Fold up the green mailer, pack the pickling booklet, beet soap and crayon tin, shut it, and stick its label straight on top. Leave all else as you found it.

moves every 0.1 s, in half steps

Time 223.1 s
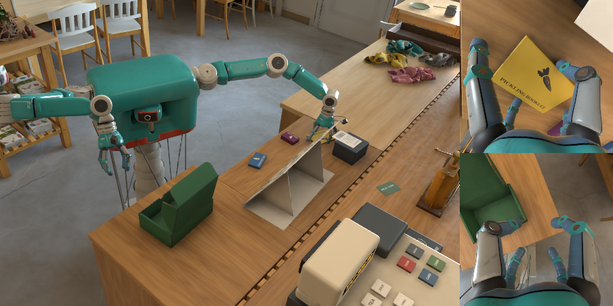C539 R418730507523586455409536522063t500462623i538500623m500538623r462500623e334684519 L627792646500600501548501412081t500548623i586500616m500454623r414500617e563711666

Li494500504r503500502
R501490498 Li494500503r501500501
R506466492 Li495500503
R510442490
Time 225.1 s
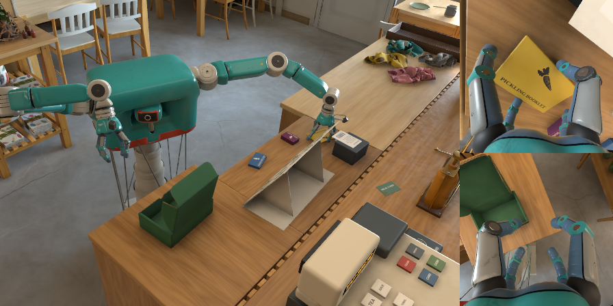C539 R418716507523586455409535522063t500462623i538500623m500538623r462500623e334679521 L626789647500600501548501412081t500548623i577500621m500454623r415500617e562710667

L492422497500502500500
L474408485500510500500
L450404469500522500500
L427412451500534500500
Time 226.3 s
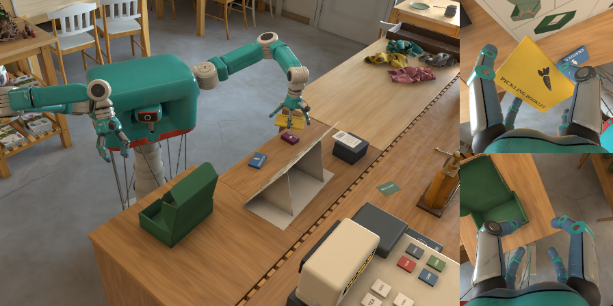C539 R418716507523586455409535522063t500462623i538500623m500538623r462500623e334679521 L574746609501600501469501405080t500548623i577500621m500454623r415500617e554693680

L387464420500550503500
L386464422500550503500e521494430
L386462422500550500500e518488418
L386460422500550500500
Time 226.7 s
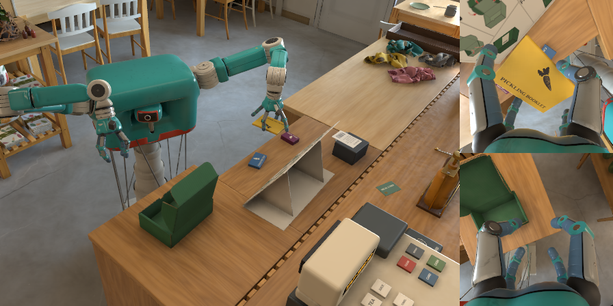C539 R418716507523586455409535522063t500462623i538500623m500538623r462500623e334679521 L550738591501600500436501423080t500548623i577500621m500454623r415500617e559692665

L386464422499552502500
L386464422499550502500
L386462422500550500500
L386462422500550500500e475478375
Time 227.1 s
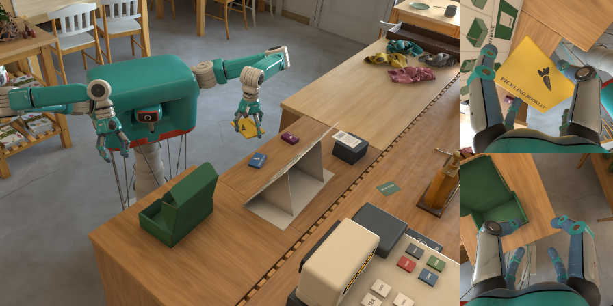C539 R418716507523586455409535522063t500462623i538500623m500538623r462500623e334679521 L526731574501600500412501452080t500548623i577500621m500454623r415500617e559690640

L386462422499550502500e461476377
R499498502 L386462422499550502500e449478377
L386462422500550500500e438480384
L386462422500550500500e423478387
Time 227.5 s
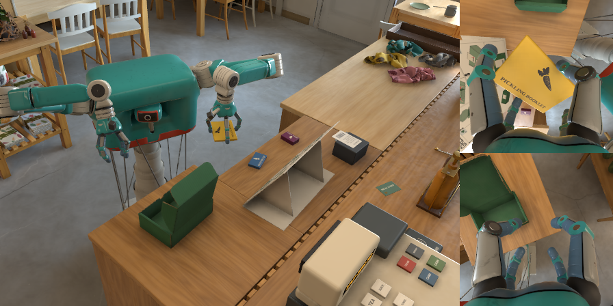C539 R418717507523586455409535522063t500462623i538500623m500538623r462500623e334679521 L502723556501600500401501488080t500548623i577500621m500454623r415500617e549685614

L383466422499552502500
L385480423499550502500
L389500424500550500500
L395532426498548499500
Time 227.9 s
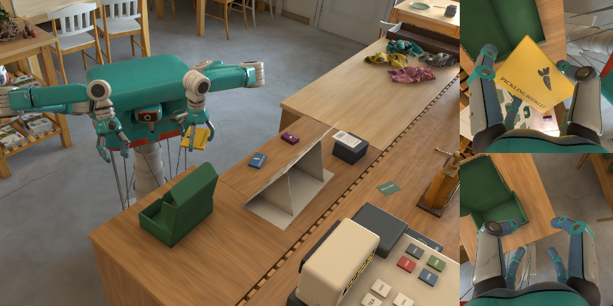C539 R418717507523586455409535522063t500462623i538500623m500538623r462500623e334679521 L478722539500600501403500526080t500548623i577500621m500454623r415500617e530683592

L403562433497542500500
L417588444499536502500
L430606451499532502500
L439618455498528499500
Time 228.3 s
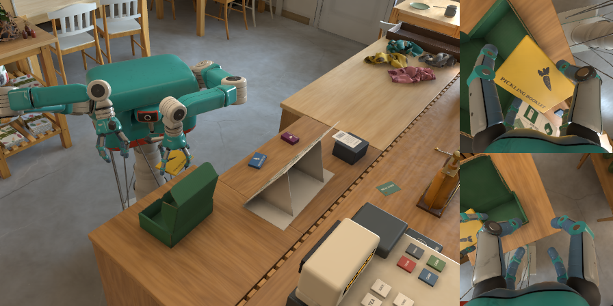C539 R418717507523586455409535522063t500462623i538500623m500538623r462500623e334679521 L461742526500600500413500550080t500548623i577500621m500455623r415500617e513693578

L447618461498524499500
L456600469499520502500
L467576477499514502500
L483540489497508500500
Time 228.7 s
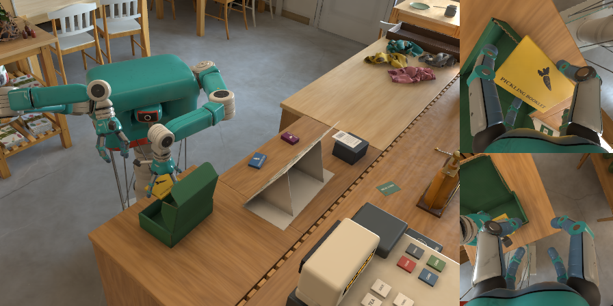C539 R418717506523587455409535522063t500462623i538500623m500538623r462500623e334679521 L452762520500600500421500561080t500548623i577500621m500455623r415500617e503706572

L494512498
hold
hold
L522510482
